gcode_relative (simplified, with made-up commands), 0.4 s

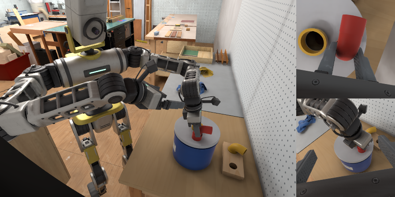R 449 116 436, -3 89 -46, 100 3 0, 110. L 489 266 225, 20 18 -96, 64 -76 -1, 31. Base. Camera 789 -189 732, -69 46 -56, 56 83 -1

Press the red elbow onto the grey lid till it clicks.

T2 G91 G1 X0.5 Y0.5 Z-6.4 A-0.1 B0.4 C0.1 S43.7
